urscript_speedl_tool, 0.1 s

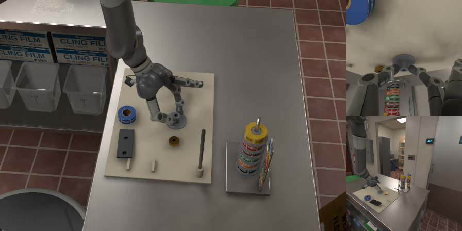R 16 1096 883, 50 84 -23, 49 -6 87, 22, tips 0 -24 175, 30 123 158, 0 21 178, -30 120 161. Base. Camera 1137, 1 78 62, 100 -1 0

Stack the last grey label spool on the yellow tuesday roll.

speedl(in_tool([-0.018, 0.003, -0.028, 0.00, 0.00, 0.00]), a=5)
rq_move(245)
set_thumb([0.000, 0.000, 0.000])
set_index([0.000, 0.000, 0.000])
set_middle([0.000, 0.000, 0.000])
set_ring([0.000, 0.000, 0.000])
set_base([0.000, 0.000, 0.00])
